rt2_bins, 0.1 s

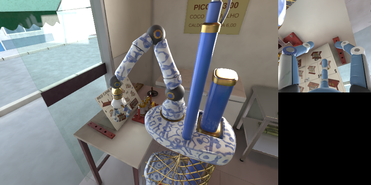R 356 170 192, 1 -1 -100, 87 49 1, 65, tips 0 -41 146, 35 20 146, -35 20 146. Base. Camera -73 686 772, 41 -75 -53, -89 -46 -4

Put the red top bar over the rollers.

0 139 136 124 128 128 139 119 128 128 128 128 128 128 128 128 128 128 128 128
